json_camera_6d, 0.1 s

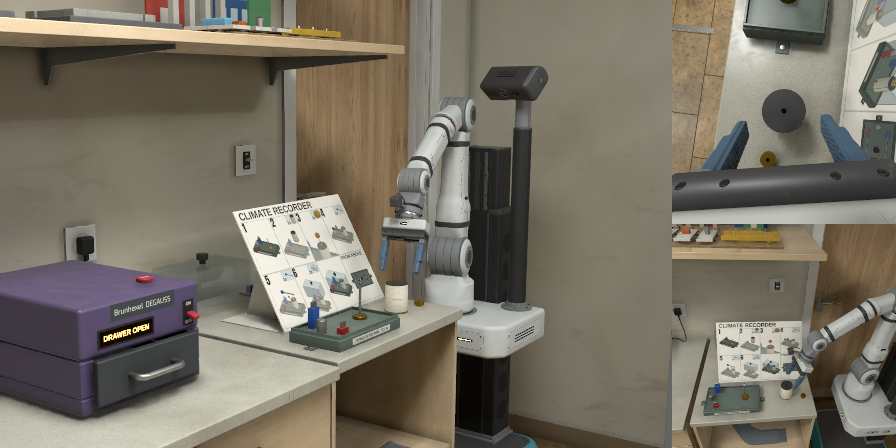R 158 107 2221, -17 95 -25, -92 -6 39, 78. Camera 555, 0 -99 -15
{"arm": {"position": [0.158, 0.107, 2.221], "rotation": [-0.355, -0.295, -0.887, -0.919, -0.065, 0.389], "gripper": 0.078}}

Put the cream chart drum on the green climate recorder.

{"arm": {"position": [0.156, 0.129, 2.218], "rotation": [-0.355, -0.295, -0.887, -0.919, -0.063, 0.389], "gripper": 0.078}}
